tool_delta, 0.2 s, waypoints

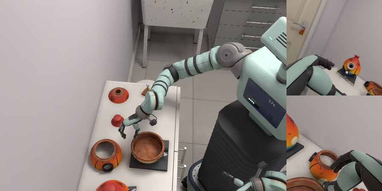R -60 1059 619, -3 94 -35, -100 -2 3, 32, tips 13 17 104, 18 61 105, 4 61 105. L 290 1041 401, -84 26 47, 51 11 85, 81, tips 13 10 103, 18 -89 104, 3 -89 105. Base. Camera 1188, 0 78 62, 100 0 0

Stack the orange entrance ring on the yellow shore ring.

R504507502506488488499t500500500i500500500m500500500 L500500500500500500500 B500500500
